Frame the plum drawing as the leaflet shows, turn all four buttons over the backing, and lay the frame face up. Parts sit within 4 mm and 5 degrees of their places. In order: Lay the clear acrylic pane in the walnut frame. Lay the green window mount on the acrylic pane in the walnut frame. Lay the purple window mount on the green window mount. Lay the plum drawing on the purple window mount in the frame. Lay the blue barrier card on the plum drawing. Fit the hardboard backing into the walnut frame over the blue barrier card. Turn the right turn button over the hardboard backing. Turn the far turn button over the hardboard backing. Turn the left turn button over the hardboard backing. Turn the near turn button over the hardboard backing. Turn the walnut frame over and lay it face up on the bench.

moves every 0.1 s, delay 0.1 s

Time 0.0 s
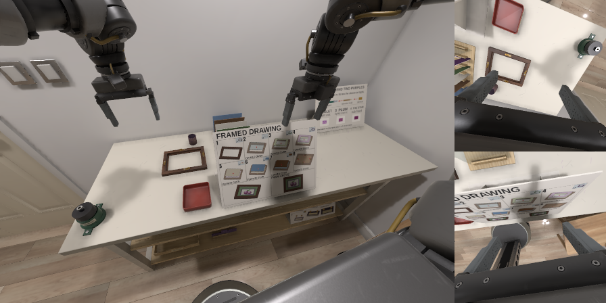C542 R558563354500600500595500531110e601487308 L429563354500600500405500469110e426498289 E482542

hold
R500498500 L500498500
R500495500e500495500 L500495500e500495500
R500489500e500489500 L500490500e500489500
R500484499e500483501 L500484499e499483500
R500479499e500479500 L500479499e500480500
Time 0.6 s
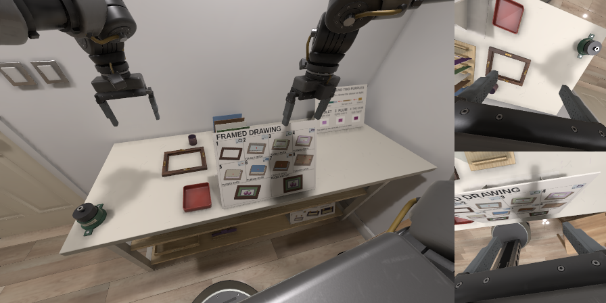C542 R558563354500600500595500531110e601487307 L429563354500600500405500469110e426498289 E482542

R500474499e499476499 L500474500e502477500
R500471500e498474498 L500471500e504475500
R500472500e499474499 L500472500e504475500
R500475500e499475500 L500474500e501475500
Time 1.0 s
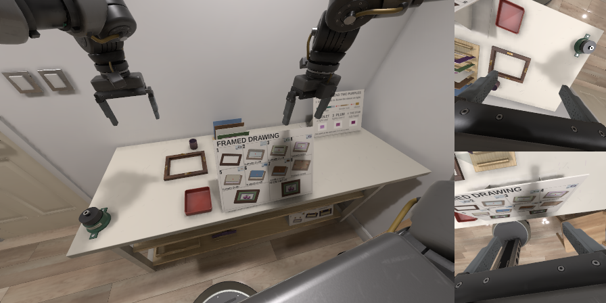C542 R558562354500600500595500531110e601487307 L429562354500600500405500469110e427498289 E482542

R500475500e500476500 L500475500e500476500
R499475500e500475500 L499475500e500475500
R499475500e500475500 L499475500e500475500
R500475499e500475500 L500475499e500475500
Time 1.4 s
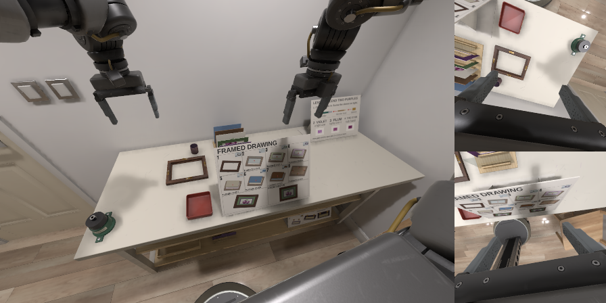C542 R558561354500600500595500531110e601486307 L429561354500600500405500469110e428497289 E482542

R500476499e500476500 L500476499e499476500
R500476500e500477500 L500477500e500477500
R500478500e500477500 L500478500e499477500
R500477500e500477500 L500476500e500476500
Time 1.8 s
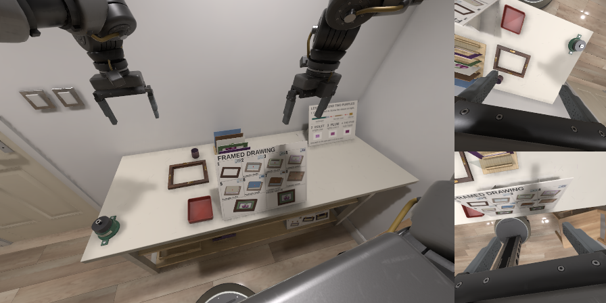C542 R558561354500600500595500531110e601486307 L429561354500600500405500469110e427497289 E482542

R500476500e500476500 L500476500e500476500
R500475500e500476500 L500476500e500476500
R500476500e500476500 L500477500e500476500
R500478499e501477501 L500477500e499477500
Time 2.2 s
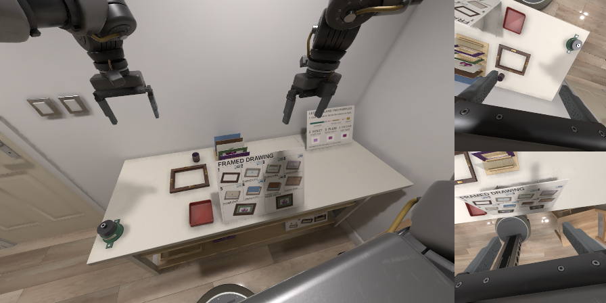C542 R558561354500600500595500531110e601486307 L429561354500600500405500469110e428497289 E482542

R500477499e500477500 L499476500e500477500
R500476500e500477500 L500476500e500477500
R500476500e500477500 L500477499e500477500
R500478500e500477501 L500478499e499477500
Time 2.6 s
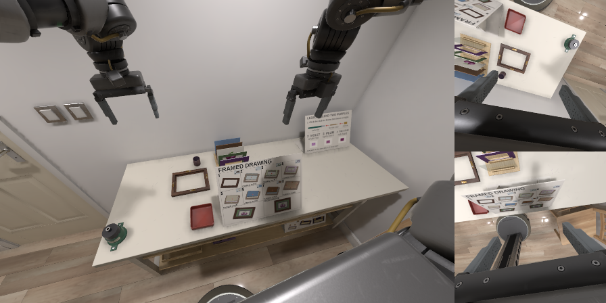C542 R558561354500600500595500531110e601486307 L429561354500600500405500469110e428497289 E482542

R500480499e501478501 L500479499e497478500
R499483500e502480502 L500483500e495478501
R499487500e502485502 L500488500e496484501
L500494500e498491500
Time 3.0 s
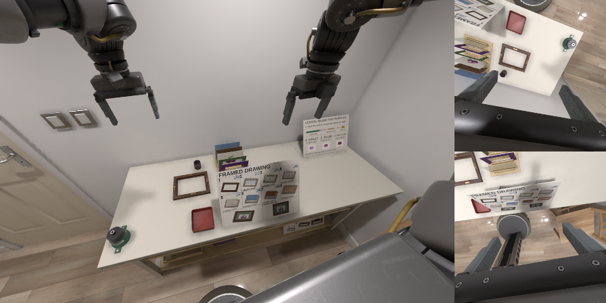C542 R558562354500600500595500531110e601487307 L429562354500600500405500469110e427498289 E482542

R500498500
hold
hold
hold
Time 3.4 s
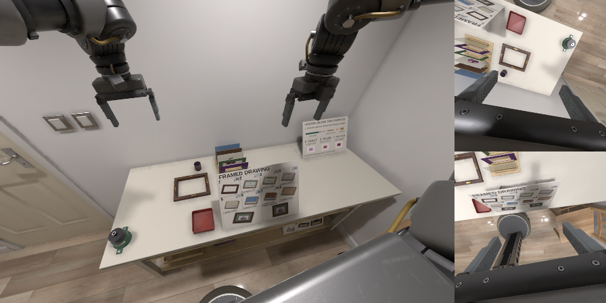C542 R558563354500600500595500531110e601487308 L429563354500600500405500469110e426498289 E482542

B500500499
L499499500 B500500495
B500500487
B500500477
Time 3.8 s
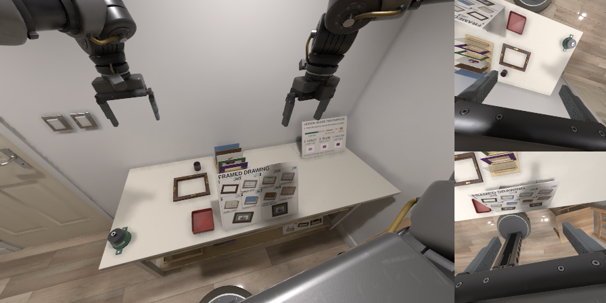C542 R558563354500600500595500531110e601487308 L429563354500600500405500469110e426498289 E482542

R502500500 L503500500 B500500468
R503500499 B500500461
B500500454
R502499499 B500500447
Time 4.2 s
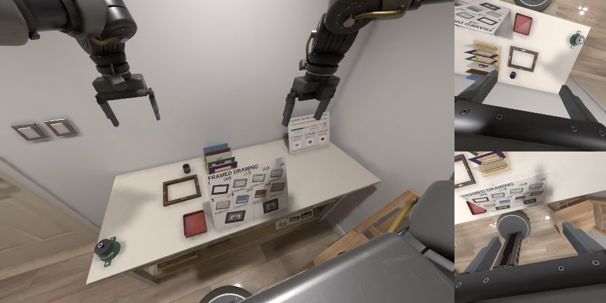C542 R559563354500600500595500531110e600487309 L430563354500600500405500469110e425498288 E482542

L500499500 B500500440
B500500434
R501500499 L501499500 B500500428
B500500423
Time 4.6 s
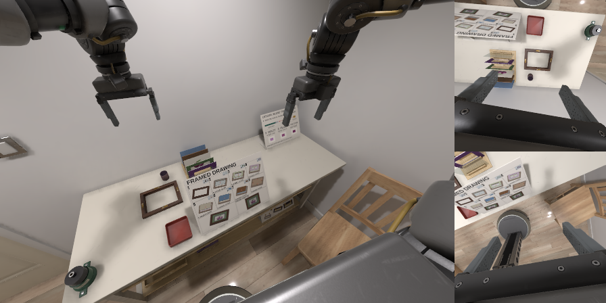C542 R559563354500600500595500531110e600487310 L430563354500600500405500469110e425498287 E482542

B500500420
L501499499 B500500416
B500500414
B500500414
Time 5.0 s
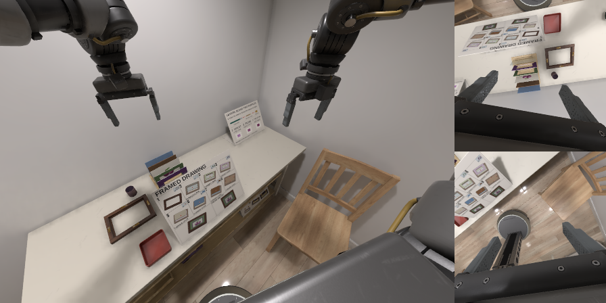C542 R559563354500600500595500531110e599487310 L430563354500600500405500469110e425498286 E482542

B500500414
R500499499 B500500412
B500500414
B500500417
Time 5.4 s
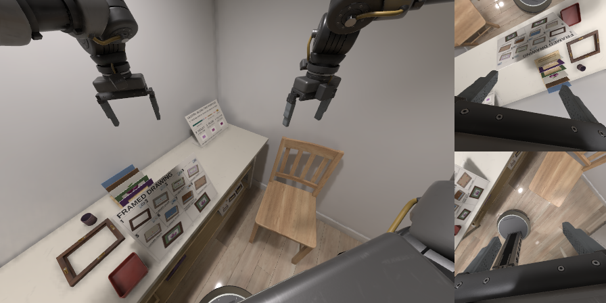C542 R559563354500600500595500531110e599487310 L430563354500600500405500469110e425498287 E482542

B500500421
B500500424
B500500428
L499500499 B500500434
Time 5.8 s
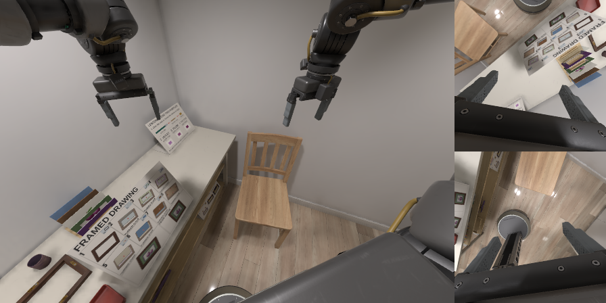C542 R559563354500600500595500531110e599487310 L430563354500600500405500469110e425498287 E482542

R499500500 B500500441
B500500447
B500500454
R498499499 L498500499 B500500461
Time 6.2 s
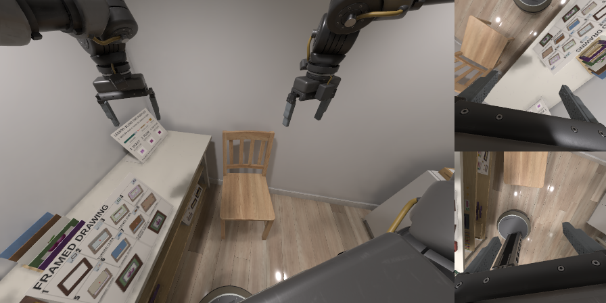C542 R559563354500600500595500531110e600487309 L430563354500600500405500469110e425498288 E482542

R498499499 B500500470
B500500479
R498499500 L498500499 B500500487
R497500501 L497500499 B501500497
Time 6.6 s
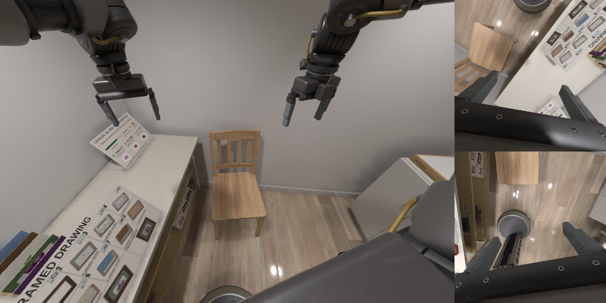C542 R559563354500600500595500531110e601487308 L430563354500600500405500469110e426498289 E482542

B506500508
R498500500 B514500521
R497500502 L497501502 B523501535
B531501548
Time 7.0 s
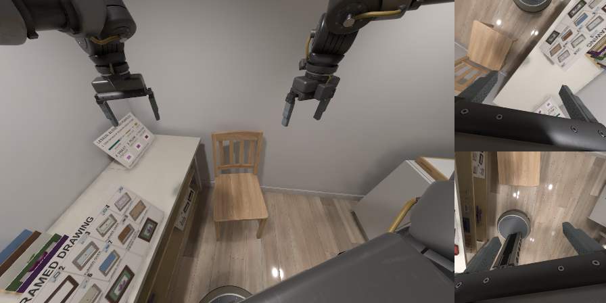C542 R558563354500600500595500531110e602487307 L429562354500600500405500469110e426498290 E482542

L495503504 B538502558
R495500504 B544503565
L496501500 B549503572
B553504577
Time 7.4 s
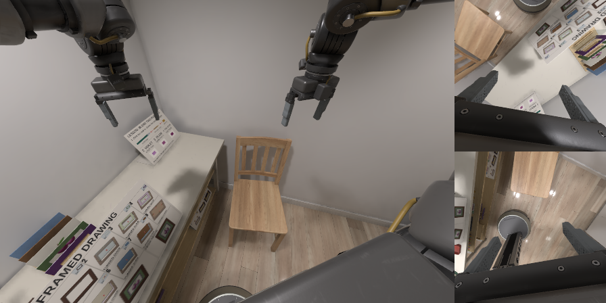C542 R558563354500600500595500531110e604487302 L429563354500600500405500468110e428498288 E482542

R497499500 B553504579
R497500500 B553504579
B552504576
B549503572
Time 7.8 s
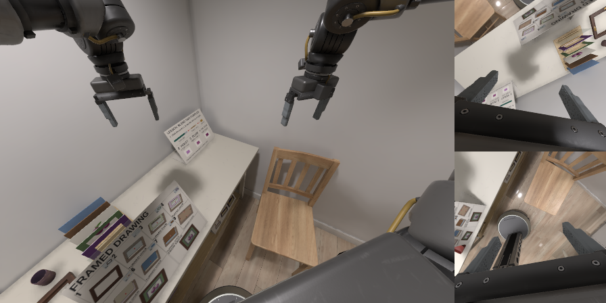C542 R558563354500600500595500531110e604487302 L429563353500600500405500469110e428498288 E482542

R500499498 B544503565
B537502555
R502498496 B530502546
R503498495 B522501533
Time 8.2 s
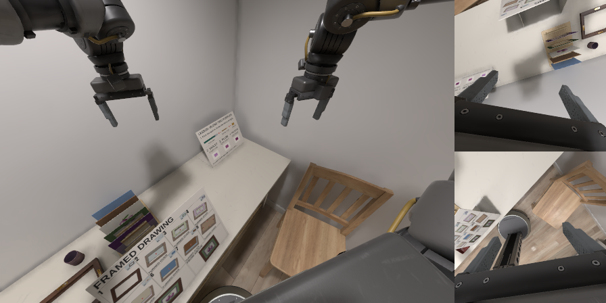C542 R558563354500600499595500531110e603487304 L429563353500600500405500469110e428498287 E482542

L503498497 B513501519
R504499496 L504498498
R505499496 L505498498
hold
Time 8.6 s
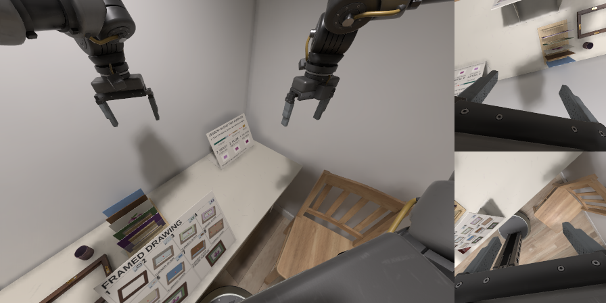C542 R558563354500600500595500531110e602487307 L429563354500600500405500469110e426498288 E482542

hold
hold
hold
hold
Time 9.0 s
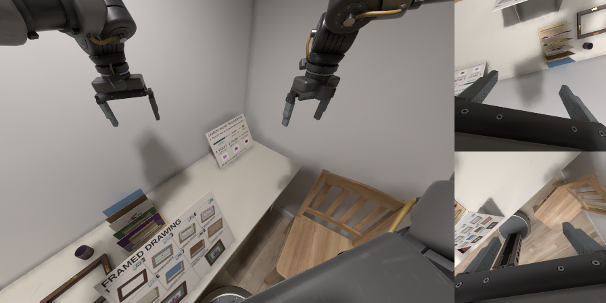C542 R558563354500600500595500531110e601487308 L429563354500600500405500469110e426498289 E482542

hold
R502500499
hold
hold
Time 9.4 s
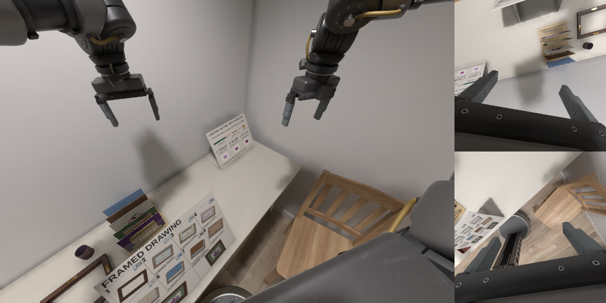C542 R558563354500600500595500531110e601487308 L429563354500600500405500469110e426498289 E482542

E504499
E524492
E555483
E587473
